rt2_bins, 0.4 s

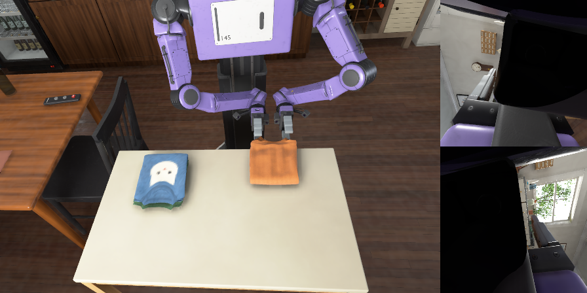R 311 33 37, 99 -8 -12, 12 -1 99, 74. L 317 146 42, 99 -8 -7, -7 1 -100, 74. Base. Camera 1061 -52 894, -65 -6 -76, 2 100 -9

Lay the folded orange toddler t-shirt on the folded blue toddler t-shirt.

0 128 128 128 127 127 128 55 129 128 128 128 128 128 55 128 128 128
